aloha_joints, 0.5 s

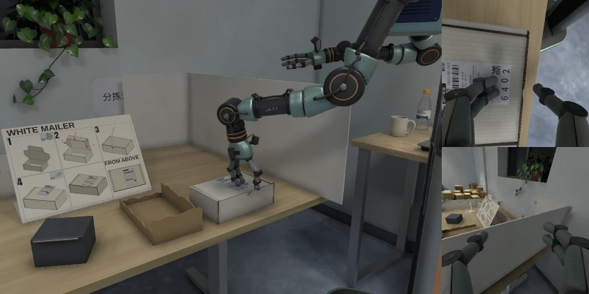R joints -34 42 137 12 -17 103, 457 -223 440, 90 39 -20, 42 -89 16, 92, tips 0 -55 146, 12 54 147, -12 54 147. L joints 16 4 65 12 -91 -28, 452 238 94, -17 -15 -97, -90 43 9, 57, tips 0 38 145, 12 -37 146, -12 -34 145. Torso joints 905. Base. Camera 98 1196 495, 41 -87 -27, -91 -42 -1
[0.273, 0.075, 1.130, 0.217, -1.582, -0.483, 0.45, 0.000, 0.038, 0.145, 0.012, -0.037, 0.146, -0.012, -0.034, 0.145, -0.595, 0.734, 2.392, 0.209, -0.289, 1.795, 0.73, 0.000, -0.055, 0.146, 0.012, 0.054, 0.147, -0.012, 0.054, 0.147, 0.905, 0.000, 0.000, 0.000]

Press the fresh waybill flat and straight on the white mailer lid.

[0.260, 0.079, 1.167, 0.218, -1.619, -0.474, 0.47, 0.000, 0.038, 0.145, 0.012, -0.037, 0.146, -0.012, -0.040, 0.148, -0.595, 0.735, 2.394, 0.206, -0.290, 1.799, 0.73, 0.000, -0.055, 0.146, 0.012, 0.054, 0.147, -0.012, 0.054, 0.147, 0.904, 0.000, 0.000, 0.000]
